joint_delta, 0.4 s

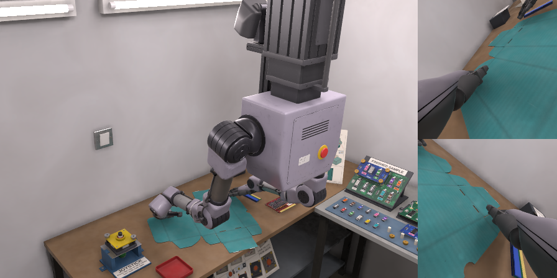R joints -2 2 81 5 -40 -4, 464 -280 13, 3 1 -100, 100 4 3, 28, tips 56 104 75, 30 140 101, 5 153 102, -20 144 98, -44 119 89. L joints 15 -8 64 20 -49 -47, 530 128 13, 2 -2 -100, -79 61 -3, 28, tips 56 -104 74, 30 -141 100, 5 -153 102, -20 -145 98, -44 -120 89. Torso joints 700. Base. Camera -744 946 1119, 71 -58 -40, -63 -78 2

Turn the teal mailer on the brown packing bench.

R507500472502521497501t500500500i500503496m500500500r500500500l499503496 L507502471508522489499t499500500i500497496r500500500l499498497 B500500500
